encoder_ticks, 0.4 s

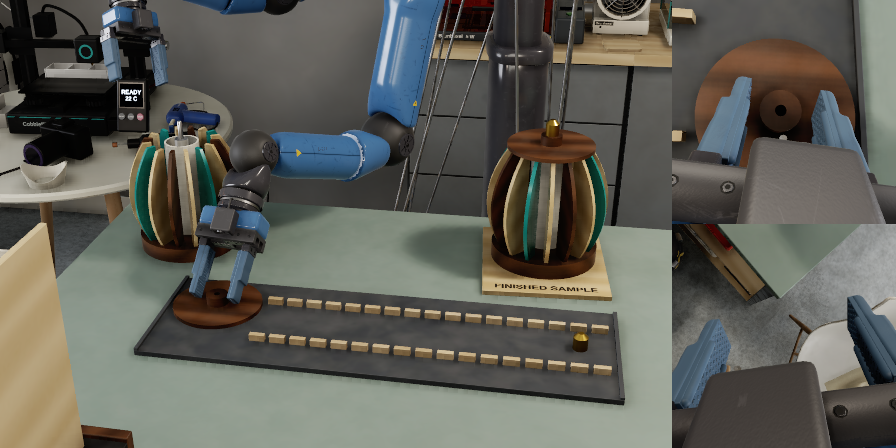R joints -28 58 55 33 -104 -105, 599 199 1072, -17 50 -85, 61 73 31, 94. L joints 50 9 100 -19 -66 25, 384 681 894, 20 70 -69, 96 -27 0, 50. Torso joints 670. Base. Camera 117 1900 1593, 6 -90 -43, -100 -6 -2
1724,2706,2674,2421,862,854,94,2617,2148,3185,1833,1298,2332,50,670,0,0,2048

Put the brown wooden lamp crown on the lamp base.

1724,2705,2675,2421,862,854,94,2618,2148,3186,1833,1297,2332,10,670,0,0,2048
